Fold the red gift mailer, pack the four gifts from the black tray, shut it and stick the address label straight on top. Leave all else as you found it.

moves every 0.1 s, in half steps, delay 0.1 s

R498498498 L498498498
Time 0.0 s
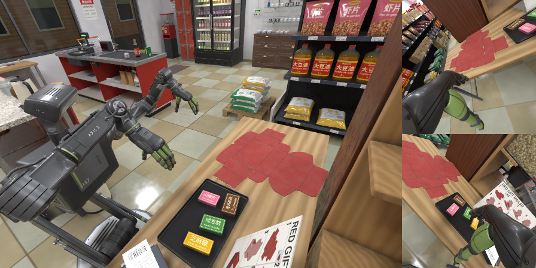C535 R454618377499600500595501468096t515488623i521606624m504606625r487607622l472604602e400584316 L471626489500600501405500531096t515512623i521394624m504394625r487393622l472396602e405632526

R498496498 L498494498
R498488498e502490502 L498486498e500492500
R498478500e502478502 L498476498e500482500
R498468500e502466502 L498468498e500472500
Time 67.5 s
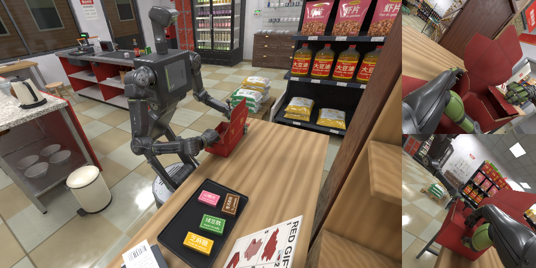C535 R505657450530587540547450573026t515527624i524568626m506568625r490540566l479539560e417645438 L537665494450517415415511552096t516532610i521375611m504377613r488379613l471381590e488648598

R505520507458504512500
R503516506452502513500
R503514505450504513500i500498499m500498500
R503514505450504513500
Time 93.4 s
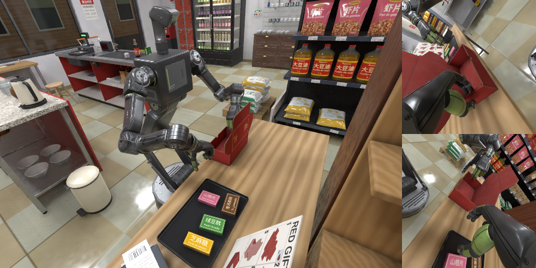C535 R493642397508599494558500582068t515505624i524588625m507589625r490540566l479539559e418621412 L540655483524597489551497586027t515472624i523431625m506430624r490459557l478459552e528639572

R528504488500468500500e545464482 L523438564503476523500r500500503l501503504
R521500491498476500500 L535448584502470527500t500502500r500500502l501502503
R512498498498486500500 L542464593502468529500r500500502l501501503
L547478597504468529500r500500502e493488564
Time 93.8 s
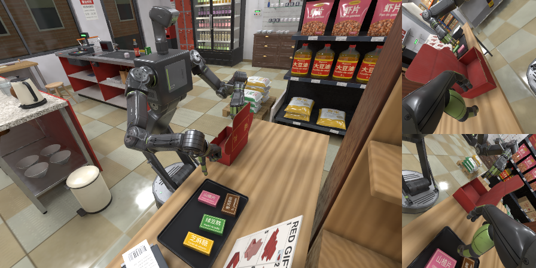C535 R499644394509599496536500593068t515505624i524588625m507589625r490540566l479539559e428613408 L544641496511599493536502593044t515483624i523424626m506424625r490460562l478461557e531635579

L553484596504468529500r500500502l500500502e489488561
R498498500 L553486596504468529500r500500502l500500501e492486559
L551488596504468529500r500500502
L551488596504470529500
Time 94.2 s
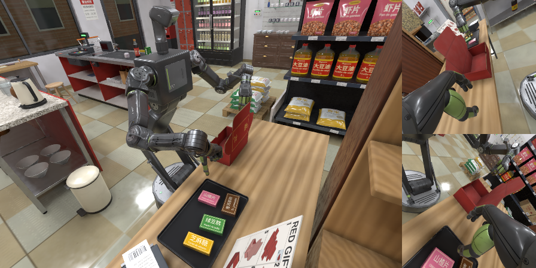C535 R499644394510599496534500594068t515505624i524588625m507589625r490540566l479539559e429613408 L554637517490599495511506599045t515483624i523424626m506424625r490460565l478461560e529632593

L553488596502470529500
L551488596504468529500e495468554
L551488596504468529500e498456558
L546488589503472525500
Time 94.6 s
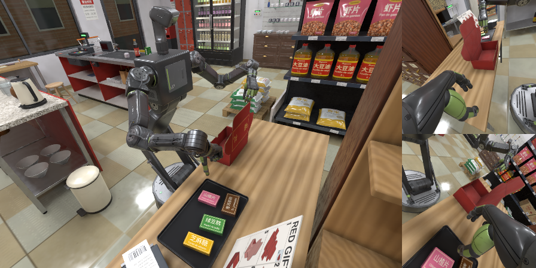C535 R500644394510599496534500594068t515505624i524588625m507589625r490540566l479539559e430613408 L565634538469595491485504599045t515483624i523424626m506424625r490460566l478461560e527627605

L527492554502482514500
L508496517
hold
hold
